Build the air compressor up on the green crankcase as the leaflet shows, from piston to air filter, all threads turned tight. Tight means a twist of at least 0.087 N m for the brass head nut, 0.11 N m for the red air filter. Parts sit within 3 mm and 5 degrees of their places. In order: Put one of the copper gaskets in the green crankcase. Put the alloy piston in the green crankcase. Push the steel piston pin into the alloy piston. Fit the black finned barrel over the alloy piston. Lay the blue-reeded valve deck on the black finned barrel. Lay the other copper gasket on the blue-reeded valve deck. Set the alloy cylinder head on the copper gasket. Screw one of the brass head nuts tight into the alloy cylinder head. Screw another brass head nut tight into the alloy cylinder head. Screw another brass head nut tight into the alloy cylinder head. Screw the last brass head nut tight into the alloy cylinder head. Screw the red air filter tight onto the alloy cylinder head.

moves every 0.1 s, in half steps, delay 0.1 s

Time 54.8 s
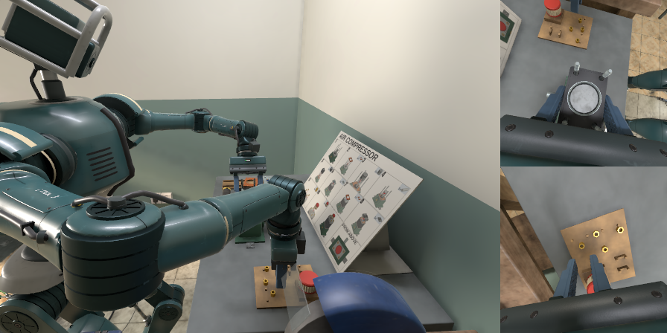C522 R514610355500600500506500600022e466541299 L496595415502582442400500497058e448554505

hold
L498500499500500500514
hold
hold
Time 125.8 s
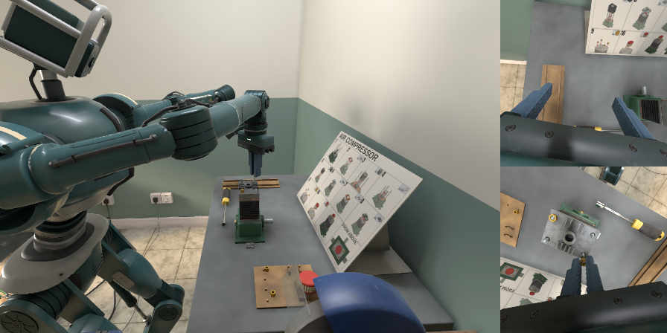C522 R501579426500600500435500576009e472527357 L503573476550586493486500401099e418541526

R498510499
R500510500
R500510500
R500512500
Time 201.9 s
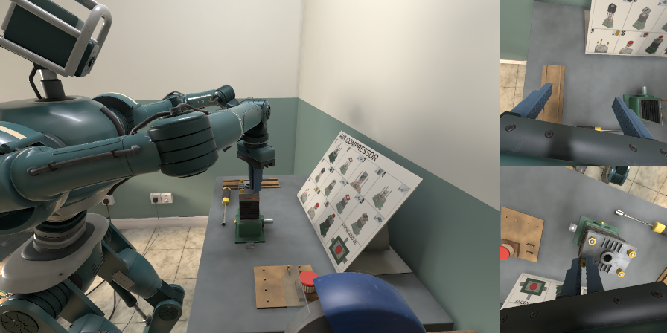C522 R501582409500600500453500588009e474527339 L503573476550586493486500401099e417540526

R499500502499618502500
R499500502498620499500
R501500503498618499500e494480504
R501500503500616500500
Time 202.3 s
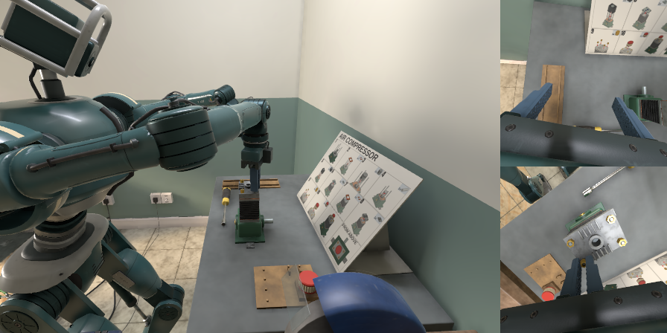C522 R501582410500600500547500588009e474523340 L503573476550586493486500401099e418540526

R501500503500616500500
R501500503500618500500
R502500501500618500500
R502500501500618500500
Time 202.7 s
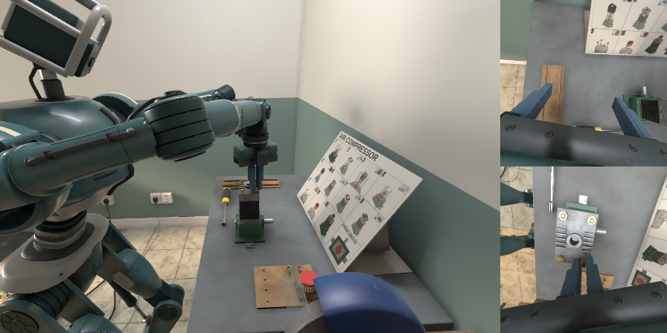C522 R502582410500600500595500532009e473521340 L503573476550586493486500401099e418540526

R502500501500618500500e493476508
R502500501500618500500
R502500501500618500500
R503500499500618500500
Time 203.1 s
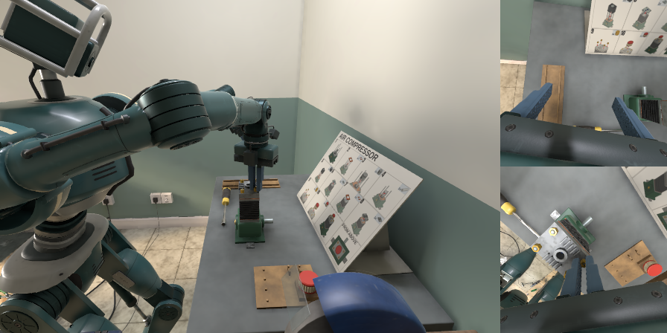C522 R502582410500600500579500439009e471516342 L503573476550586493486500401099e418541526

R503498499500618500500
R503498499499618502500
R503498499500618500500
R501498498498620499500
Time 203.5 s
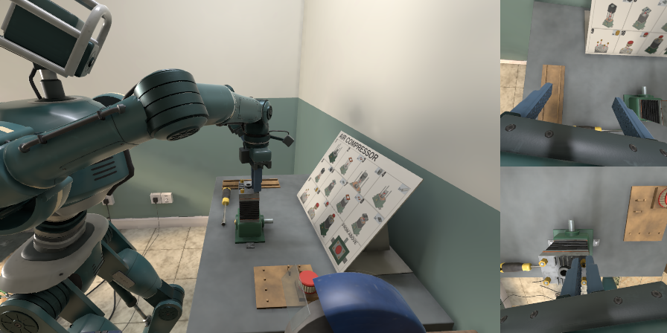C522 R502582410499600500515500401009e470514343 L503573476550586493486500401099e417541526

R501498498498618499500e487472512
R501498498500618500500
R501498498500618500500
R501498498500616500500
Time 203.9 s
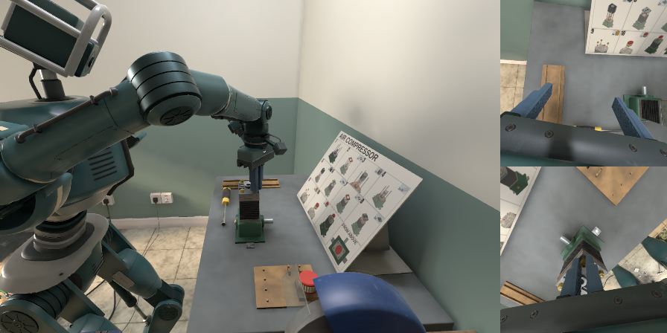C522 R502582409500600500426500433009e467507345 L503573476550586493486500401099e417541526

R500498500498610499500
R500498500498570499500
hold
hold
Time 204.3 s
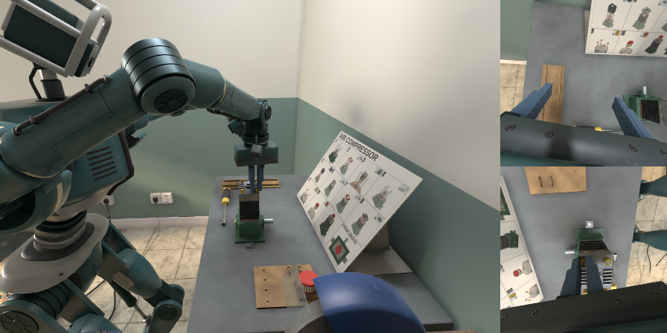C522 R502582409500600500402500479009e466504347 L503573476550586493486500401099e418541526

R500498500500500500500
hold
hold
R500498500500500500508
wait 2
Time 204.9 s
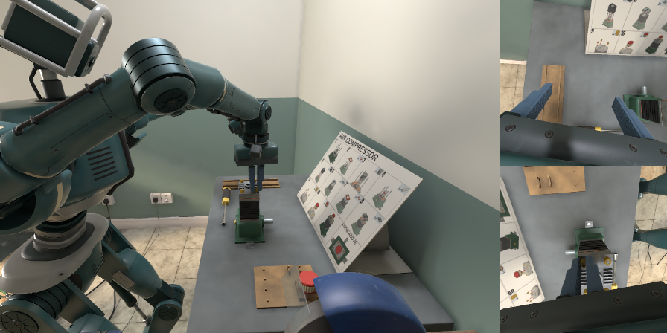C522 R502582409500600500402500480010e466504347 L503573476550586493486500401099e418541526

hold
R500500500500492500500
R499500502500450500500
R499500502500408500500
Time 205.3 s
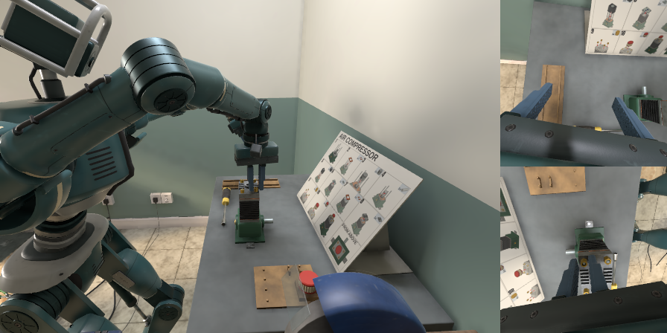C522 R502582409500600500403500478017e466504347 L503573476550586493486500401099e418541526

R499500502500388500500e511520489
R500498500500382500500
R499500502500380500500
R502500501500382500500
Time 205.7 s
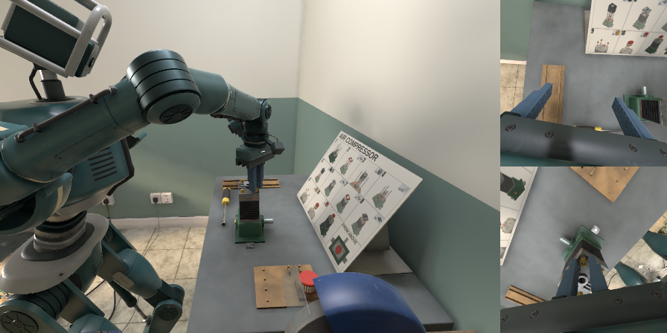C522 R502581410500600500445500417017e468509345 L503573476550586493486500401099e418541526

R502500501502382501500
R500500500502382501500
R498502499501382498500e507516492
R500500500501384498500
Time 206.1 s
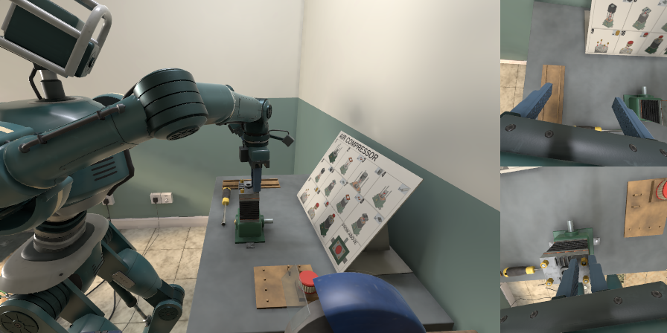C522 R502581410499600500529500404017e471514342 L503573476550586493486500401099e418541526

R500500500500384500500
R500500500500382500500
R500500500500382500500
R500500500500382500500
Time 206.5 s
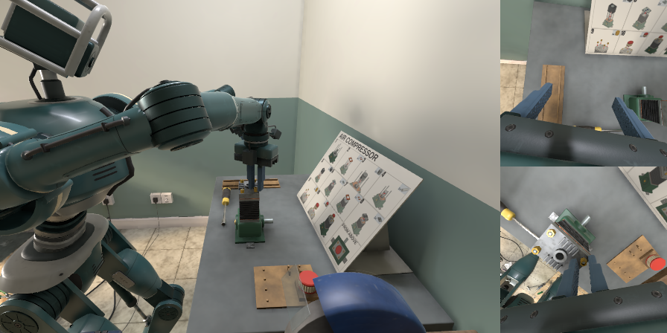C522 R502581410500600500592500460017e472518341 L503573476550586493486500401099e418541526

R500502500502382501500e504512495
R500500500502382501500
R500500500500384500500
R500500500500382500500
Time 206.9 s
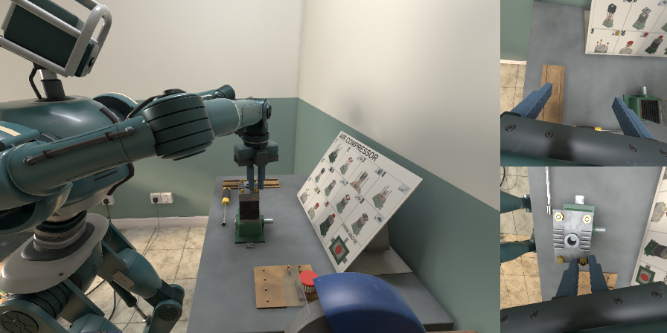C522 R502581410500600500584500554017e473522340 L503573476550586493486500401099e418540526

R500500500500382500500
R500500500500380500500
R500500500500380500500
R500500500500384500500
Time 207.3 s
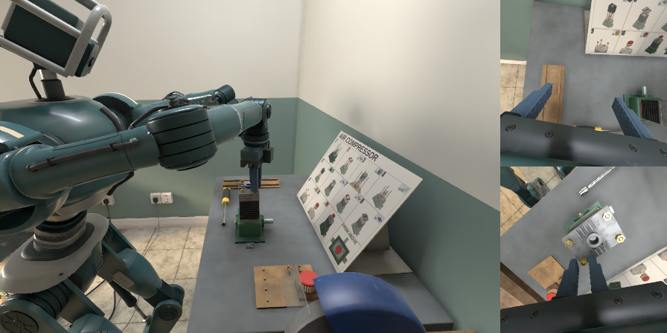C522 R502581410500600500512500599017e474526340 L503573476550586493486500401099e417541526

R500502500500384500500e501506498
R500502500502390501489
R500502500502430501500
R500502500500472500500
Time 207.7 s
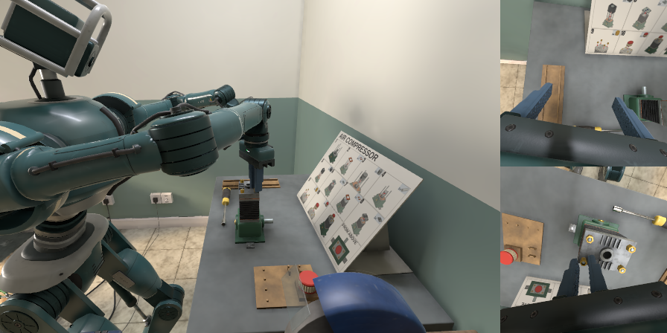C522 R502582410500600500437500578010e475527339 L503573476550586493486500401099e417540526

hold
R500502500500508500500
R500502500500550500500
R500502500500594500500
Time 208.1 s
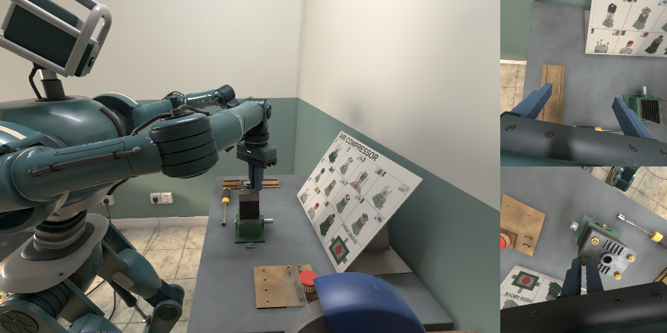C522 R502582410500600500438500578009e474527339 L503573476550586493486500401099e417540526

R500502500498614499500
R500502500500616500500
R500502500500618500500e497484503
R500502500499620502500
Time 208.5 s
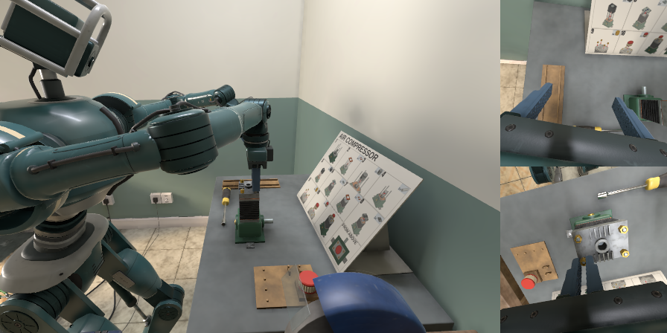C522 R502582410500600500516500599009e474525339 L503573476550586493486500401099e417541526

R500502500499618502500
R500502500500618500500
R500502500500618500500
R500502500500618500500e495480502
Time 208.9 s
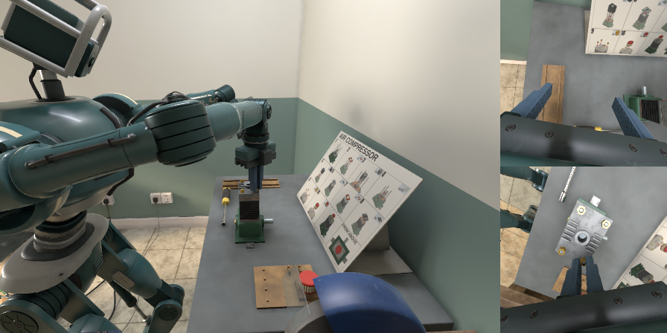C522 R502582409500600500580500560009e473523340 L503573476550586493486500401099e418541526

R500502500498618499500
R500502500498618499500
R502502501500618500500
R502502501500620500500
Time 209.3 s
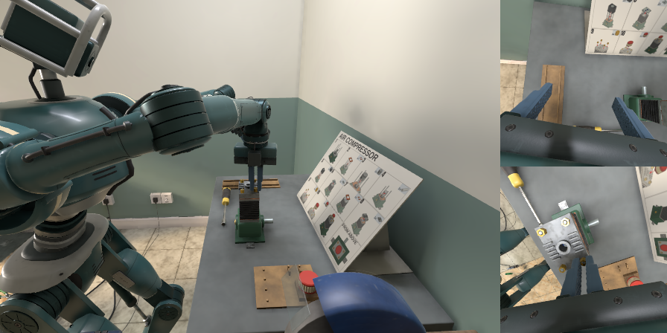C522 R502582409500600500598500478009e472519341 L503573476550586493486500401099e418540526

R502502501500618500500
R502502501500618500500e492476510
R502502501500618500500
R502502501500618500500
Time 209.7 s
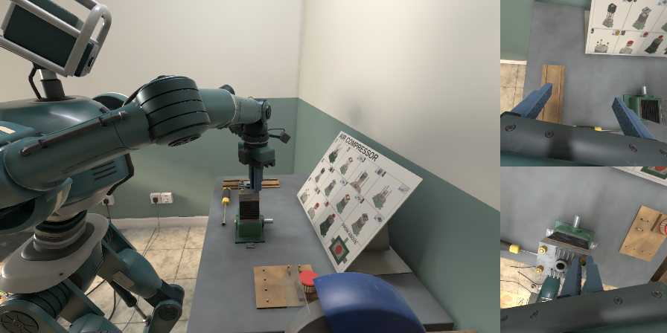C522 R502582410500600500536500407009e470513342 L503573476550586493486500401099e417540526

R502502501499618502500
R502502501499616502500
R502502501498618499500
R502502501498620499500e484472518
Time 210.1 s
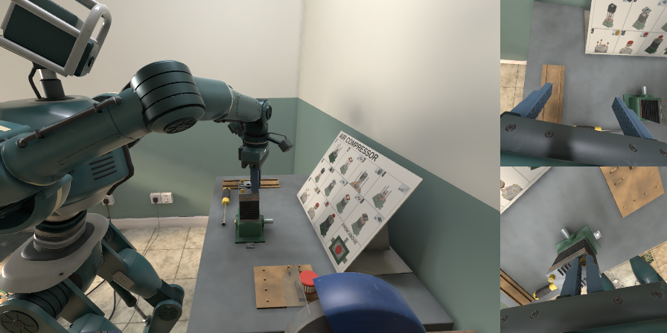C522 R502582410499600500461500408009e469511344 L503573476550586493486500401099e417540526

R502500501500618500500
R502500501500610500500
R500500500500570500500
R500500500498526499500
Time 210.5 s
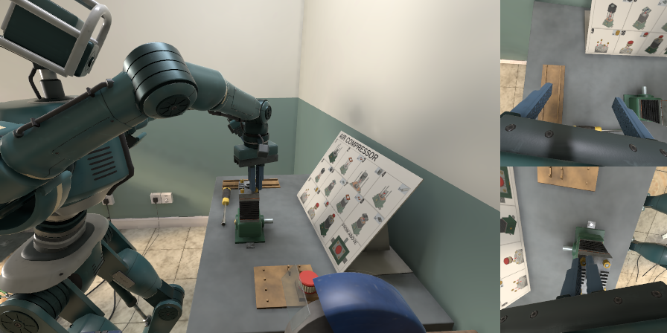C522 R502582410500600500405500469009e466505347 L503573476550586493486500401099e417540526

hold
hold
R500500500500498500508
hold
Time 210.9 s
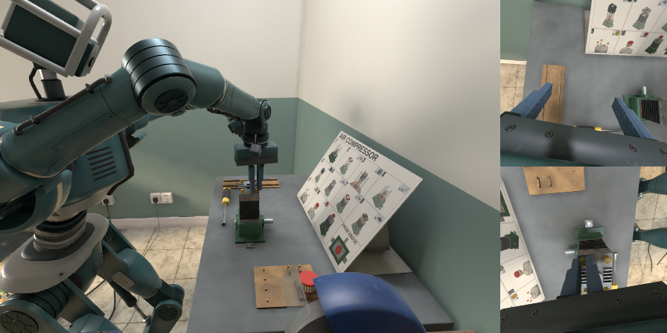C522 R502582410500600500402500480009e466505348 L503573476550586493486500401099e417540526

hold
hold
R500500500500492500500
R500500500500452500500
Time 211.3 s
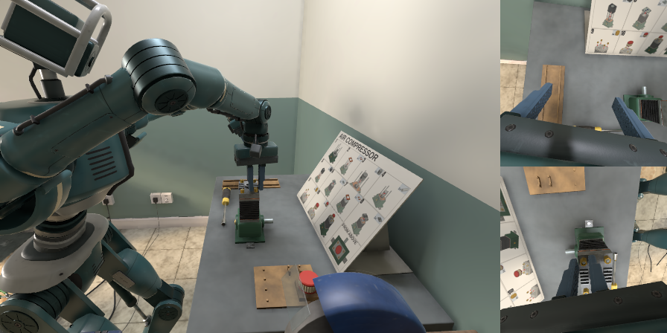C522 R502582410500600500402500480017e466505348 L503573476550586493486500401099e417540526

R500500500500408500500
R500500500502386501500
R500500500502384501500
R502500501500384500500
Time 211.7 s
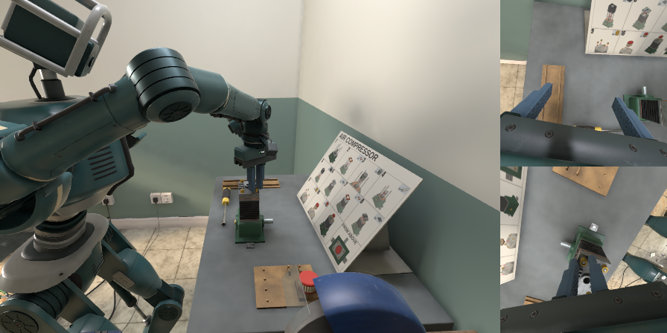C522 R502582410500600500436500423017e469510344 L503573476550586493486500401099e417540526

R500500500501382498500
R500500500501382498500
R500500500500382500500e507516494
R500500500500382500500
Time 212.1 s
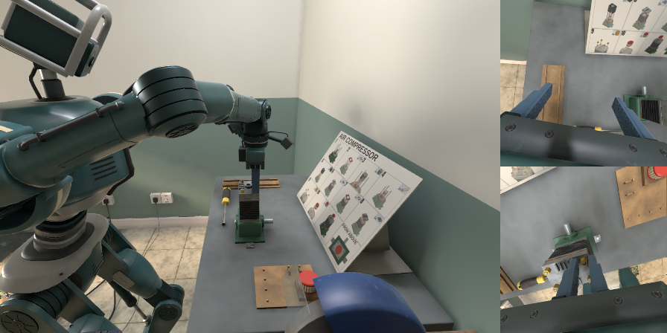C522 R502582410500600500507500400017e470513342 L503573476550586493486500401099e417540526

R500500500502382501500
R501500498500380500500
R500500500500382500500
R499500502500382500500
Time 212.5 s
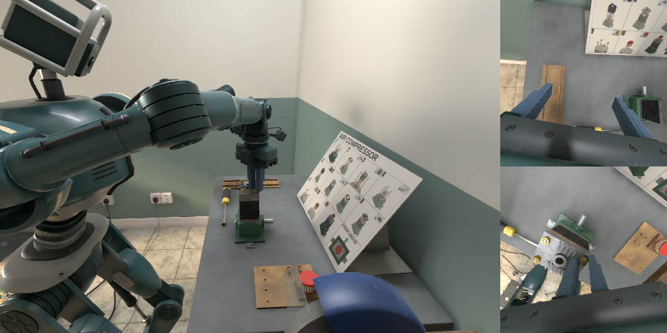C522 R502582410500600500587500451017e472519341 L503573476550586493486500401099e417540526

R500500500502384501500
R501500498502382501500e504514495
R500502500501382498500
R500500500501382498500
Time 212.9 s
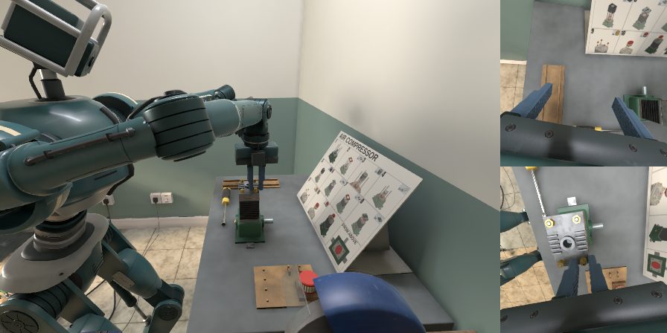C522 R502582410500600500597500524017e473521340 L503573476550586493486500401099e417540526

R500500500500384500500
R500500500500382500500
R500502500500382500500
R500500500500382500500e502506501
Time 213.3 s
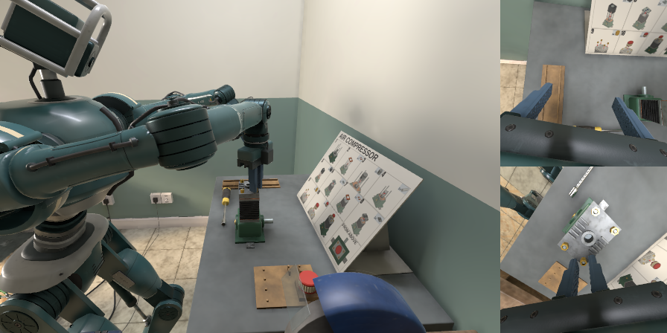C522 R502582409500600500544500590017e474525339 L503573476550586493486500401099e417540526

R500500500500384500500
R499500502500382500500
R500504500500390500489
R500502500500430500500
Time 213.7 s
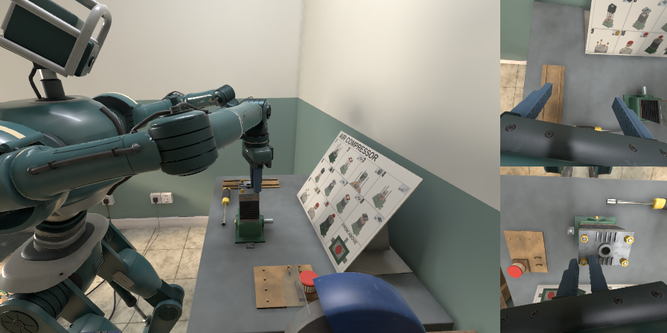C522 R502582410500600500451500587017e475527339 L503573476550586493486500401099e417540526

R500500500500474500500
hold
R500500500500508500500
R500500500500548500500
